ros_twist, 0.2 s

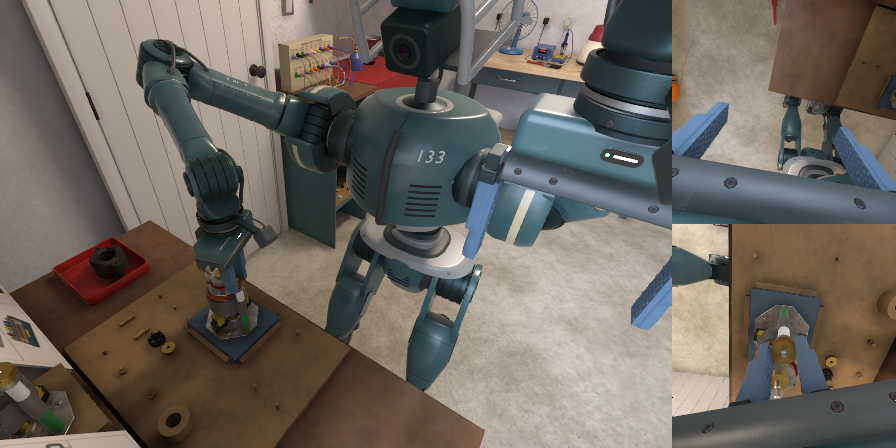R 378 -162 176, 0 0 -100, 93 36 0, 24. L 380 258 448, 0 0 -100, 0 -100 0, 110. Base. Camera 635 229 640, -65 -45 -61, -58 82 1

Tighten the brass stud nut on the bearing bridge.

right_twist: {linear: {x: -0.002, y: 0.001, z: 0.000}, angular: {x: 0.00, y: 0.00, z: 0.82}}
right_gripper: {position: 0.039}
left_twist: {linear: {x: 0.000, y: 0.000, z: 0.000}, angular: {x: 0.00, y: 0.00, z: 0.00}}
left_gripper: {position: 0.110}
cmd_vel: {linear: {x: 0.000, y: 0.000}, angular: {z: 0.00}}
